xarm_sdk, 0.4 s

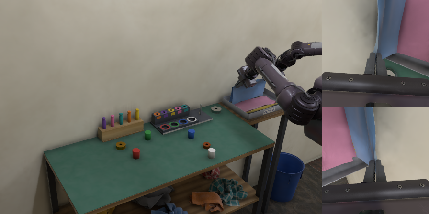R 717 -223 132, 62 3 -78, 78 4 62, 3. L 705 -13 131, 62 3 -79, -79 -3 -62, 2. Base. Camera -758 1285 1038, 76 -43 -49, -47 -88 4
right.set_servo_cartesian([716.6, -223.1, 131.8, 141.7, 0.0, 92.7])
right.set_gripper_position(20)
left.set_servo_cartesian([705.3, -12.6, 131.5, -141.8, 0.2, -87.3])
left.set_gripper_position(19)
base.move(0.0, 0.0, 0.0)

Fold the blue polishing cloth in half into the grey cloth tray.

right.set_servo_cartesian([708.5, -223.9, 125.9, 142.3, -0.1, 92.8])
right.set_gripper_position(0)
left.set_servo_cartesian([697.5, -12.7, 125.2, -141.8, 0.2, -87.3])
left.set_gripper_position(0)
base.move(0.0, 0.1, 0.0)
